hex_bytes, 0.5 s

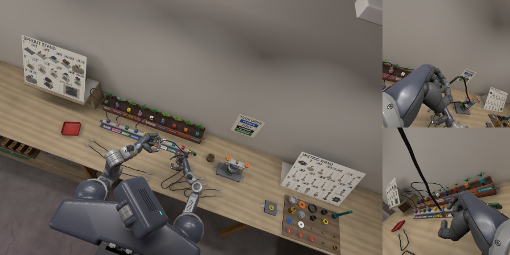R 77 1319 551, -88 31 35, 31 -16 94, 18, tips 17 23 106, 17 70 108, 6 43 75, -10 40 66, -21 39 59. L 3 1034 511, 93 38 -1, -4 8 -100, 2, tips 20 -34 106, 19 -57 107, 7 -45 62, -10 -43 56, -22 -41 51. Base. Camera 1471, 13 85 51, 99 -15 0

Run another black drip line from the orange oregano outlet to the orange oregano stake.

80980C80E806806814CFB800800800800800800800800800800800800800800800800800800800800800FFF7ED80580D800800800800800800800800800800800800800800800
